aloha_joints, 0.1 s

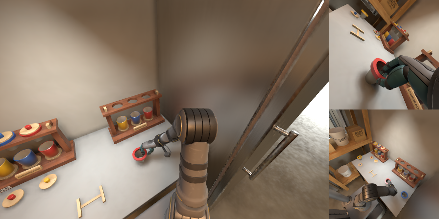R joints 41 21 14 129 70 50 -139, 410 -19 73, 14 20 -97, 58 78 24, 7, tips 13 28 104, 20 47 105, 6 49 105. Torso joints 586. Base. Camera 12 112 710, 66 -42 -62, -54 -84 0
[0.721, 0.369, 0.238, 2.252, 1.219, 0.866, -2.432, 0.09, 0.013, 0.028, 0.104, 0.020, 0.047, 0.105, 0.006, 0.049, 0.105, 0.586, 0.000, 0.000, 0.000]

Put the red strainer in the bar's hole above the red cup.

[0.720, 0.350, 0.237, 2.253, 1.209, 0.876, -2.411, 0.00, 0.014, 0.042, 0.100, 0.018, 0.039, 0.102, 0.005, 0.043, 0.102, 0.586, 0.000, 0.000, 0.000]
